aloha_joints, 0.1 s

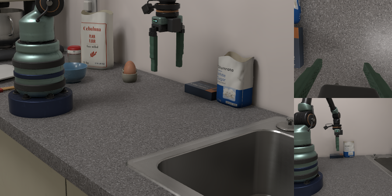R joints -6 13 122 45 60, 353 39 116, 1 0 -100, -81 -59 -1, 80. Camera 265 -1288 414, 2 96 -29, 100 -2 0
[-0.110, 0.219, 2.121, 0.794, 1.054, 1.00]

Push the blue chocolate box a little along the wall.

done
